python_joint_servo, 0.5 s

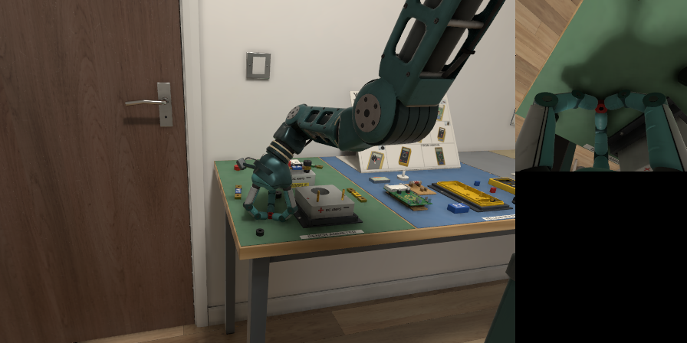R joints -8 15 69 40 -88 83, 440 122 -3, 0 0 -100, 21 -98 0, 13, tips 0 -15 135, 13 7 136, -13 7 135. Torso joints 779. Base. Camera -180 298 352, 92 -21 -34, -21 -98 3
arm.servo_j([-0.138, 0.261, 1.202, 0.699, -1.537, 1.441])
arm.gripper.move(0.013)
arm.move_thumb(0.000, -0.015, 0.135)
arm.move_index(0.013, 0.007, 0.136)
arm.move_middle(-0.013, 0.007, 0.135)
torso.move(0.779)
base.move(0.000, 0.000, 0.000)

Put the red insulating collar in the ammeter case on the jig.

arm.servo_j([-0.134, 0.243, 1.275, 0.700, -1.572, 1.471])
arm.gripper.move(0.000)
arm.move_thumb(0.000, -0.011, 0.133)
arm.move_index(0.006, 0.004, 0.131)
arm.move_middle(-0.007, 0.004, 0.131)
